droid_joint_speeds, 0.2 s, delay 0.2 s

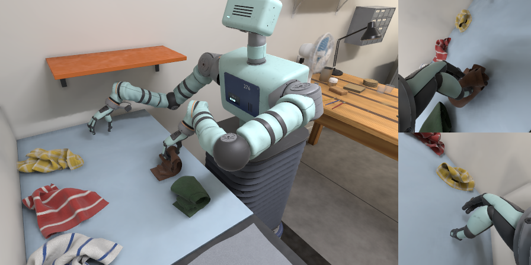R joints 26 38 8 104 60 -89 35, 564 -380 841, 14 0 -99, 99 0 14, 53, tips 12 7 104, 18 72 105, 3 72 105. L joints 89 27 -83 122 78 -112 139, 388 -46 851, -4 0 -100, -98 21 4, 11, tips 13 -30 103, 18 -52 105, 4 -54 104. Torso joints 190. Base. Camera 727 594 1414, -49 -69 -53, -83 56 3

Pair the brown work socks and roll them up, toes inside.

[0.00, 0.00, 0.00, 0.00, 0.00, 0.00, 0.00, 0.34, 0.000, 0.000, 0.000, 0.000, 0.000, 0.000, 0.000, 0.000, 0.000, 0.01, 0.03, 0.19, -0.38, 0.47, 0.20, -0.42, 1.00, 0.000, 0.000, 0.000, 0.000, 0.000, 0.000, 0.000, 0.000, 0.000, 0.000, 0.000, 0.000, 0.00]
